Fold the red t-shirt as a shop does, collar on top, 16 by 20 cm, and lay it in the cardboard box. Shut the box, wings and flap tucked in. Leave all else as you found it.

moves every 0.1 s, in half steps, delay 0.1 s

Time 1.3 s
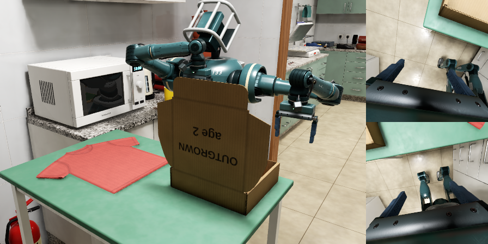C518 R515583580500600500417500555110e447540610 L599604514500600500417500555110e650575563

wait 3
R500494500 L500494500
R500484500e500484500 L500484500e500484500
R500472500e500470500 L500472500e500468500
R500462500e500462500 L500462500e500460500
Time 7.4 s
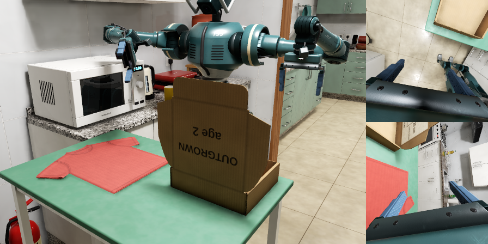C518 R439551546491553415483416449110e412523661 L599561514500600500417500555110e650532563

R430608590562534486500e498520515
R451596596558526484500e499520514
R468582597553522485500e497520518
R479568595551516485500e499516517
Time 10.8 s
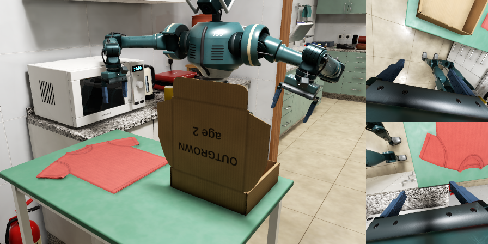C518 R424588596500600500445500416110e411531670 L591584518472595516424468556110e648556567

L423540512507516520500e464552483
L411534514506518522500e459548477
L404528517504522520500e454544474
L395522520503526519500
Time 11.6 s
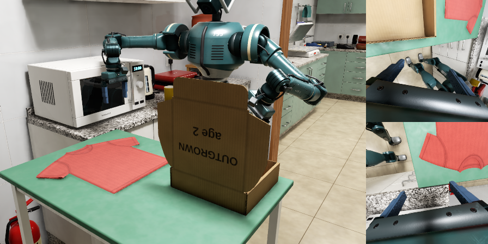C518 R424588596500600500445500416110e411531670 L548595526456583535460447574110e624572553

L387488540493536514500e428502457
L392484544491536511500e427492455
L400482547489536509500e427484455
L407482549487536506500e426478458
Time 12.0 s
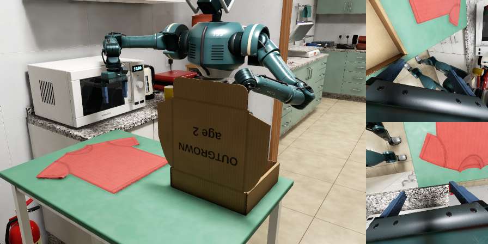C518 R424588596500600500445500416110e411531670 L521592537460581543490449586110e608571543

L416482549484536503500e425468459
L427484547481536503500e430460463
L439488545480536501500e434456467
L448490540479532497500e435450471
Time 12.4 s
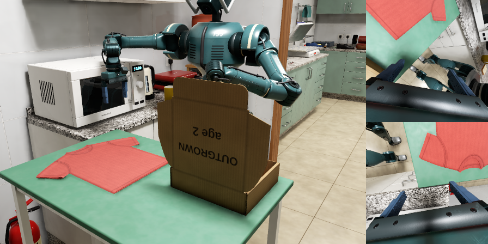C518 R424588596500600500445500416110e411531670 L505589547471586541515462591110e592563535

L455492534478530496500e439448476
L464496529478528496500e445444479
L472498522478526493500e450440482
L478498514478524493500e453442488
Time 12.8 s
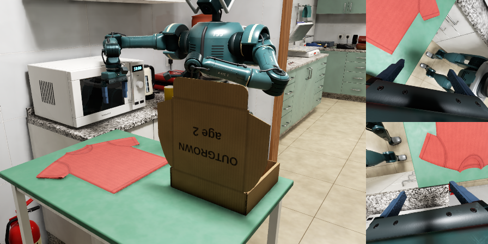C518 R424588596500600500445500416110e411531670 L497588553481593532532475591110e579550530

L485500507478522493500e457444493
L489502502478518493500e464444495
L493502498478516493500e469452498
L495502494481514493500e473452500
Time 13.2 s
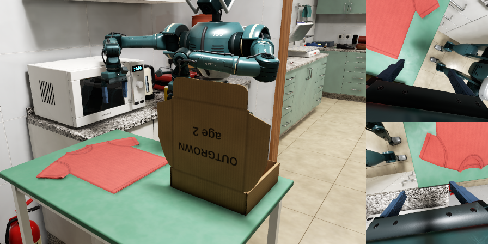C518 R424588596500600500445500416110e411530670 L494588554491598518545488588110e571539529

L498502491483512493500e477458501
L499500490483510493500e479466503
L499500490486508493500e483466502
L501500492489506496500e487470503
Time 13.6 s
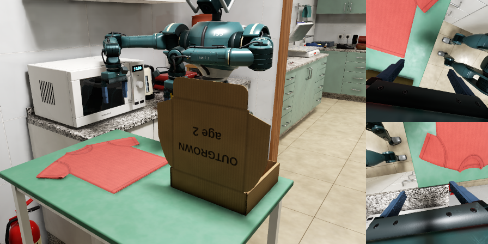C518 R424588596500600500445500416110e411530670 L493588553498600506552496585110e566530529

L501498492492504497500
L502500496495502497500
L500500497
hold
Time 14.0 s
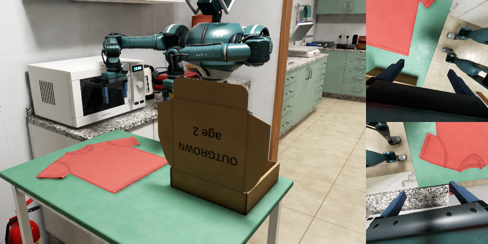C518 R424588596500600500445500416110e411531670 L493588551500600500554500584110e565528530

hold
hold
B505501499
B517505495
R499502496 B531510490
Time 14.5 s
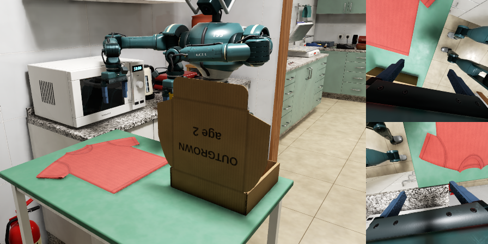C518 R424588596500600499445500416110e411531668 L493588550500600500555500584110e563528527

B543513487
B550515485
B549514485
B542512487
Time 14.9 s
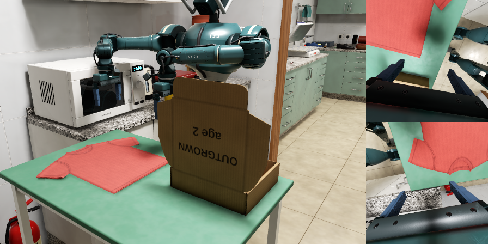C518 R415588579500600500441500419110e406531653 L482589530500600500558500581110e552528506

B529509491
R501498504 B513504496
hold
hold
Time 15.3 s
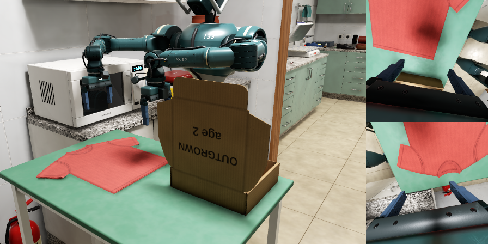C518 R411588573500600500440500420110e403531647 L477589523500600501560499580110e547528498

hold
hold
hold
hold
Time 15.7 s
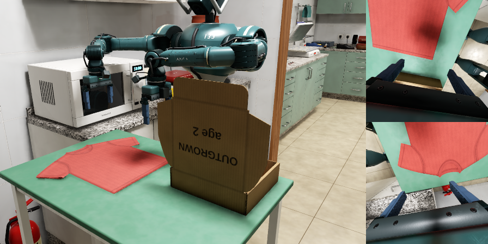C518 R412588574500600500440500420110e403531648 L478588524500600500560500580110e548528498

R497522494500500500460 L500522494500500500460
R494544486500500500460 L500544483500500500460
R494554483500500500460 L499554479500500500460
R496552484500500500460 L500552480500500500460
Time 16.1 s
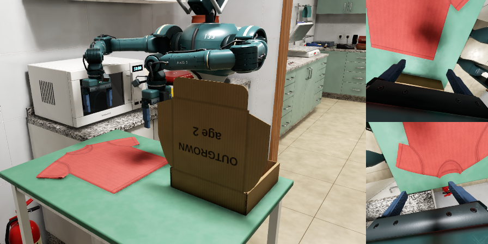C518 R411594572500600500440500420095e403534645 L477595522500600500560500580095e548532498

R496552484500500500461 L500552483500500500461
R496552484 L499552482
R496552484 L499552482
R494552486 L499552482
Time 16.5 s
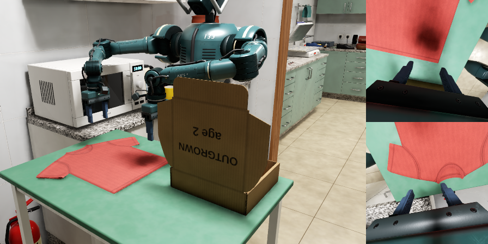C518 R409607568500600500440500420055e403538641 L477607517500600501560499580054e548538498

R497548492 L500548489e497516503
R499544496 L500544497
R500544500e501510490 L499542501
R500544500 L501544501
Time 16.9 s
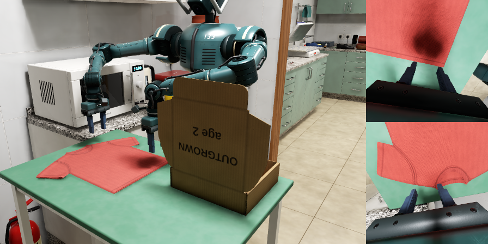C518 R409617567500600500440500420052e404542638 L477617516500600500560499580051e547543499

R500542500 L500544500
R500540500 L500540500
R500524500 L500524500
R500508500
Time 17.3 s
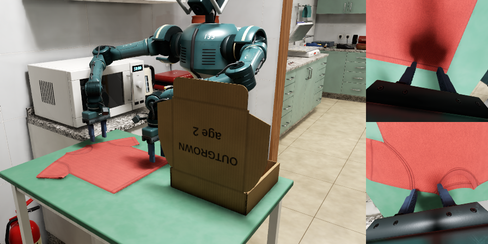C518 R409625567500600500440500420052e404545636 L477626516500600500560499580051e546547500

R500500500
hold
L500500500
hold
R500504500 L500504500
R501512499 L500512500
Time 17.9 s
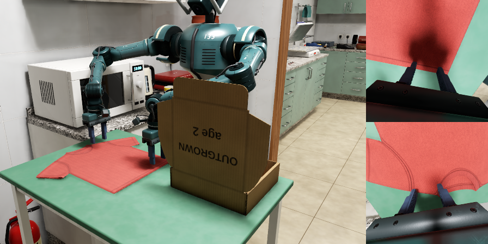C518 R409626567500600500440500420052e404545636 L477626516500600500560500580051e546547500

R504518496 L500518500
R504518496 L500520500
R503514497 L499516499
R501510499 L499510499
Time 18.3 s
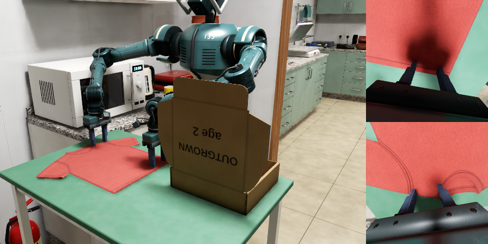C518 R410629566500600500440500420052e405547635 L477630516500600500560500580051e546549501

R500508500 L500506500
R500506500 L500506500
R500508500 L500510500
R500510500 L500512500
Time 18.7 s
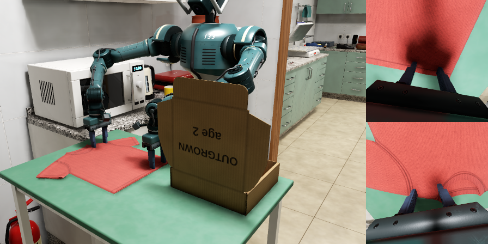C518 R410630566500600500440500420052e405547635 L477630516500600500560500580051e546550501

L501512501500500500500
hold
hold
L500510500
R500506500 L500508500
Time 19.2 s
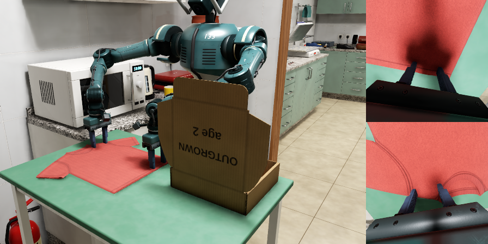C518 R410630566500600500440500420052e405547635 L477630516500600500560500580051e546550501

hold
hold
R500506500500498500496 L501508501500500500496
hold
L501508499500500500497
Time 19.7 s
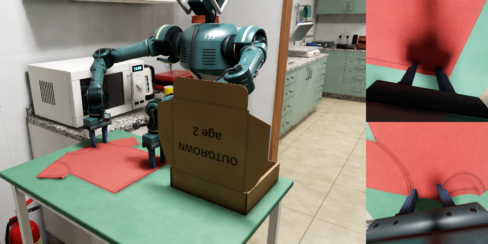C518 R410630566500600499441499419048e405547635 L477630516500600500560500580045e546550501

R500506503500500500497
hold
hold
R499506501501500499497 L501508499500500500497
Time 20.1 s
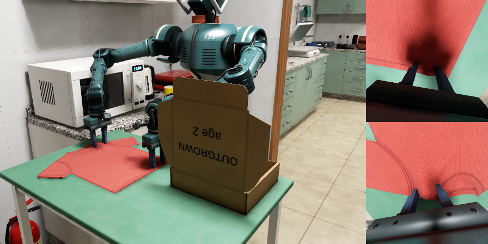C518 R410630566500600499441499419045e405547635 L477630516500600500560500580045e546550501

hold
hold
R499506501501500501495 L503508500500500500495
hold
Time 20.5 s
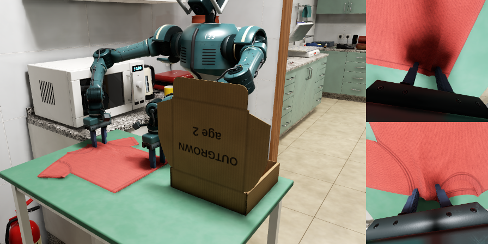C518 R410630566500600499441499419037e405547635 L477630516499600500560500580037e546550501

hold
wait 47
R501506501501500499495 L500508500500500497495
hold
L501508499500500500500
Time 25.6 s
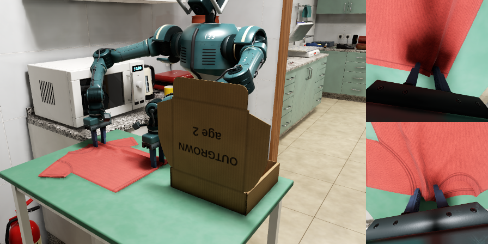C518 R410630566500600500441500419032e405547635 L477630516500600500560500580032e545550501

hold
R499506501 L503508500
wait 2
R499506501500502500500
hold
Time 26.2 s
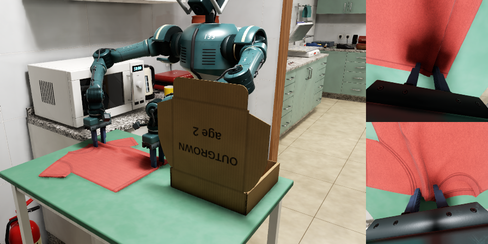C518 R410630566500600499440499420032e405547635 L477630516499600500560501580032e546550501

hold
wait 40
R499506501500500500495 L503508500500500500495
hold
hold
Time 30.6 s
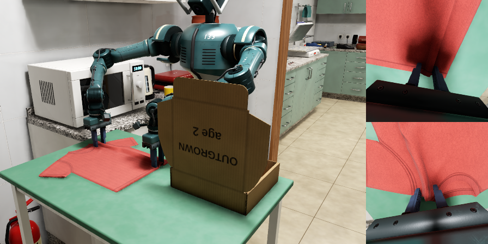C518 R410630566500600499440499420027e405547635 L477630516499600500560501580027e546550501

L501508499500500497497
hold
hold
hold
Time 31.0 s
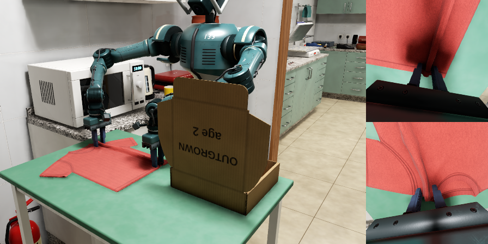C518 R410630566500600499440499420027e405547635 L477630516500600500560500580025e546550501

hold
hold
L501508499500500500503
hold
hold
L503508500500500500497
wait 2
L503508500501500499496
